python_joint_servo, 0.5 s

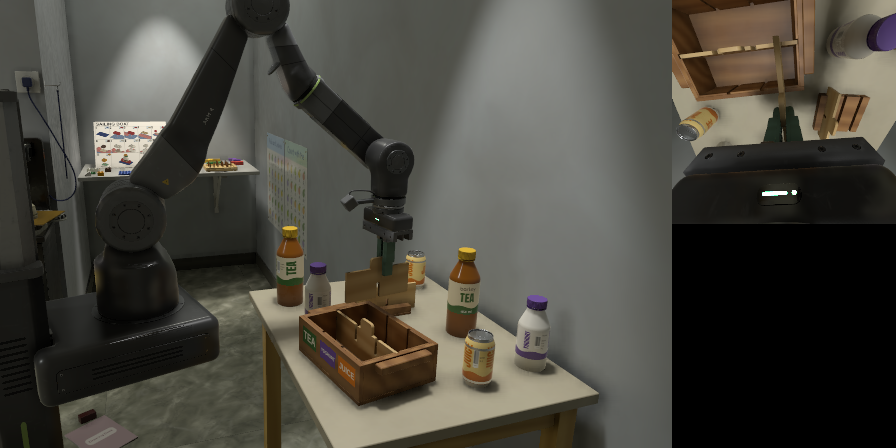R joints 16 39 91 0 50 -10, 500 -198 159, 0 0 -100, 11 99 0, 5. Torso joints 468. Base. Camera -189 -984 525, 56 79 -25, 82 -58 2
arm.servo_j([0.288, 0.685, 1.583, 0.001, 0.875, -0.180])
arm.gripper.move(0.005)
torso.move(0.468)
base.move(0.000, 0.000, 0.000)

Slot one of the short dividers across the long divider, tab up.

arm.servo_j([0.420, 0.643, 1.748, 0.001, 0.749, -0.332])
arm.gripper.move(0.000)
